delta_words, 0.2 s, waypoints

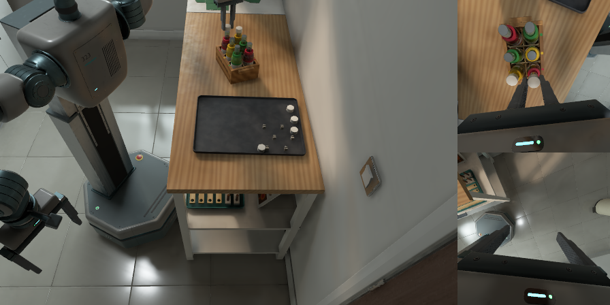R -403 790 288, 0 100 0, -45 0 -90, 128. L 26 870 1400, 0 100 0, -90 0 -44, 32. Base. Camera 1941, 3 80 59, 100 -4 0

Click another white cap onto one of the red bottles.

R right 0 L right 1 down 10 close 10 B500500500
